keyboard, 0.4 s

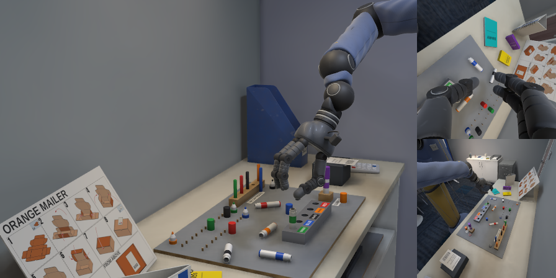R 194 425 1279, -51 79 -34, -78 -59 -21, 30, tips 0 -27 177, 15 26 178, -15 25 178. Base. Camera 603, -1 23 97, 100 3 0

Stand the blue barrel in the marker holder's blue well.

> a15 f26 s27 i17 q19 l6 x1
